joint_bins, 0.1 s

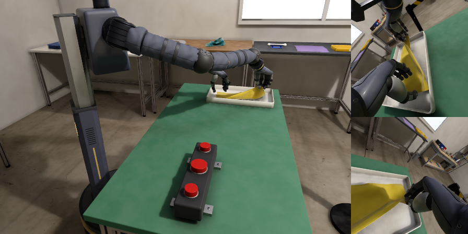R joints 66 33 -61 48 66 -45 -1, 759 -306 88, 8 2 -100, 98 20 9, 0, tips 16 46 122, 22 57 126, 4 54 125, -12 50 122, -28 52 110. L joints 68 -10 -87 62 33 -64 62, 583 -192 66, 5 -1 -100, -94 33 -5, 44, tips 15 -18 125, 21 -77 126, 4 -76 125, -13 -77 121, -28 -79 109. Torso joints 754. Base. Camera -181 -1206 542, 39 80 -46, 89 -45 -3

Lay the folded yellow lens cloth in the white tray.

128 128 128 128 128 128 128 0 128 128 128 128 128 128 128 128 128 128 128 128 128 128 128 128 127 127 126 128 130 125 116 128 128 128 128 128 128 128 128 128 128 128 128 128 128 128 128 128 128 128
